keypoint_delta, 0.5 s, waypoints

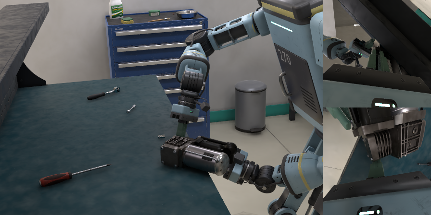R 26 660 1465, -26 91 -33, -52 -42 -74, 0. L 125 692 1425, -88 -37 29, -40 28 -87, 9. Base. Camera 697, -2 34 94, 100 5 0

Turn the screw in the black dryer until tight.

R500500501501500498501500498 L501499503491521498508477498 B500500500
